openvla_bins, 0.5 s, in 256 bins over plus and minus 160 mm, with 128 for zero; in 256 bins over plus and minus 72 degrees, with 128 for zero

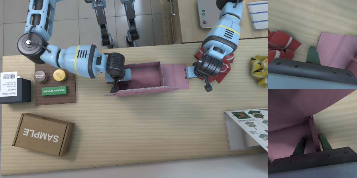R -67 -24 852, 2 34 94, -100 8 -1, 47. L 291 -66 868, -2 13 99, -100 8 -3, 0. Base. Camera 860, 2 -12 -99

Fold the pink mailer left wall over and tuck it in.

128 128 128 128 128 128 110 121 124 103 128 123 127 0 128 128 128
